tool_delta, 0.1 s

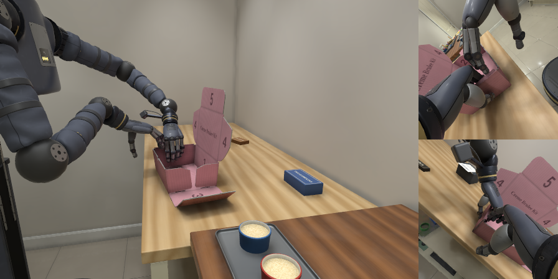R -225 271 927, 18 97 18, 86 -24 45, 80, tips 15 -1 124, 20 95 125, 4 94 125, -12 95 122, -27 93 107. L -154 320 972, 3 99 -12, -23 13 96, 5, tips 16 -35 124, 20 -55 126, 4 -55 125, -13 -54 121, -27 -53 109. Base. Camera 357, 0 25 97, 100 0 0

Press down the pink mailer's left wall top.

R499498511502500500500t500500500i500499500m500500500r500500500 L499500501500500500495t501486496i500510496m500501499r500501500l500500500 B500500500
